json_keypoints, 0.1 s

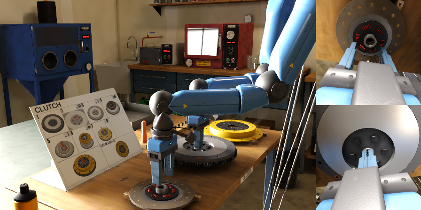R 407 -60 886, 0 0 -100, -49 -87 0, 4. L 532 265 901, 0 0 -100, -49 -87 0, 58. Base. Camera 488 1208 1343, 6 -97 -23, -100 -6 -1
{"right": {"points": [406.6, -60.1, 1005.6, 412.4, -50.0, 885.6, 400.8, -70.6, 885.6]}, "left": {"points": [531.5, 265.8, 1021.4, 512.7, 231.3, 901.5, 550.8, 299.3, 901.3]}, "base": [0.0, 0.0, 0.000]}

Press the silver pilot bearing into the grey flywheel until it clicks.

{"right": {"points": [406.6, -60.2, 994.3, 413.2, -48.6, 874.3, 400.1, -71.9, 874.4]}, "left": {"points": [532.0, 266.0, 1021.0, 513.1, 231.3, 901.2, 551.2, 299.4, 900.8]}}
